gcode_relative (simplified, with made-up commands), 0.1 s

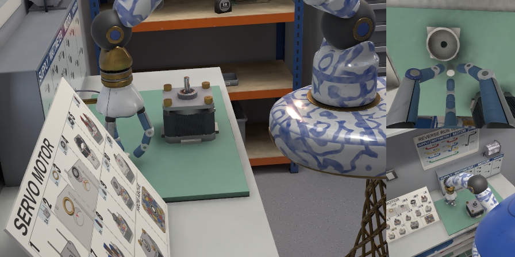R 544 135 43, 0 0 -100, -48 -88 0, 30, tips 0 -22 147, 20 12 147, -21 12 146. Base. Camera 451 1180 583, -4 -90 -43, -100 7 -5

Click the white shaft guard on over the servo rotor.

G91 G1 X0.3 Y0.1 Z-3.1 A0.0 B0.1 C0.5 S22.3
M100 (thumb) 0.0 1.8 0.0
M100 (index) -1.4 -0.7 0.0
M100 (middle) 2.0 -1.3 0.0
